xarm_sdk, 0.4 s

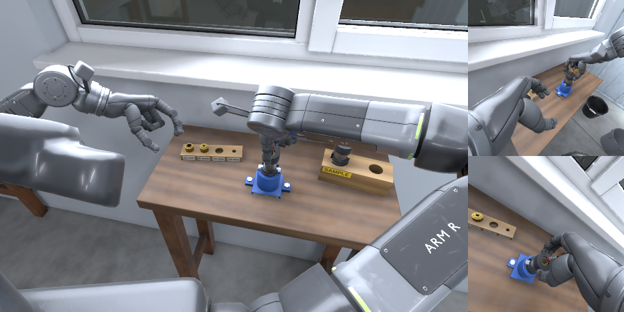R 471 -282 123, 0 0 -100, 91 -41 0, 36, tips 16 21 124, 24 72 125, 6 72 125, -9 40 59, -21 40 53. L 476 -45 187, -45 -52 -73, -76 65 0, 52, tips 15 -13 124, 24 -80 125, 7 -80 125, -10 -41 66, -22 -39 60. Camera 8 -175 586, 71 -3 -71, -7 -100 -2
right.set_servo_cartesian([471.4, -282.2, 123.4, -179.7, 0.0, 65.7])
right.set_gripper_position(316)
right.move_thumb(15.8, 21.5, 123.9)
right.move_index(23.7, 72.3, 125.4)
right.move_middle(6.4, 72.0, 125.4)
right.move_ring(-9.4, 39.9, 58.9)
right.move_little(-21.1, 39.7, 53.1)
left.set_servo_cartesian([475.7, -45.4, 186.6, -179.9, -43.1, -130.8])
left.set_gripper_position(457)
left.move_thumb(15.1, -13.4, 124.1)
left.move_index(24.1, -80.1, 125.1)
left.move_middle(6.7, -79.8, 125.1)
left.move_ring(-10.1, -40.6, 66.3)
left.move_little(-21.7, -38.9, 59.8)

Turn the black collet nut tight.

right.set_servo_cartesian([470.9, -282.3, 123.2, -180.1, 0.2, 16.3])
right.set_gripper_position(183)
right.move_thumb(15.8, 31.0, 122.3)
right.move_index(22.9, 65.3, 124.4)
right.move_middle(6.2, 65.5, 123.5)
right.move_ring(-10.4, 41.6, 56.3)
right.move_little(-21.3, 41.3, 51.0)
left.set_servo_cartesian([475.6, -44.9, 187.2, -179.9, -43.0, -130.9])
left.set_gripper_position(455)
left.move_thumb(15.0, -13.9, 124.0)
left.move_index(24.1, -80.2, 125.1)
left.move_ring(-10.2, -40.7, 66.4)
left.move_little(-21.4, -38.9, 59.8)
